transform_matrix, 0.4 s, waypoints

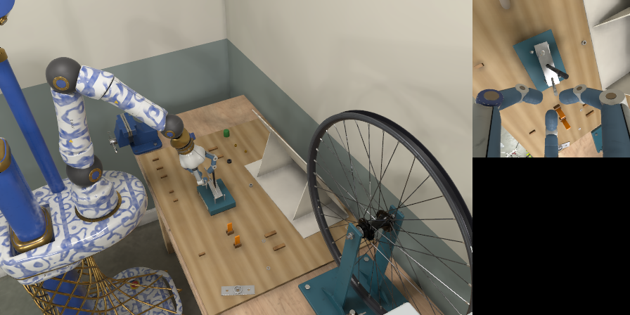R 426 -114 162, 33 -5 -94, 57 -78 25, 26, tips 0 -21 132, 18 10 132, -18 11 132. Base. Camera 127 -1099 1140, 29 69 -66, 90 -42 -4
matrix: 0.751 0.569 0.333 0.426 0.618 -0.784 -0.053 -0.114 0.231 0.246 -0.941 0.162; gripper: 0.026; thumb: 0.000 -0.021 0.132; index: 0.018 0.010 0.132; middle: -0.018 0.011 0.132
base: 0.000 0.000 0.000

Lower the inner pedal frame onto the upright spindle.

matrix: 0.765 0.595 0.248 0.442 0.623 -0.781 -0.051 -0.119 0.163 0.193 -0.968 0.130; thumb: 0.000 -0.022 0.133
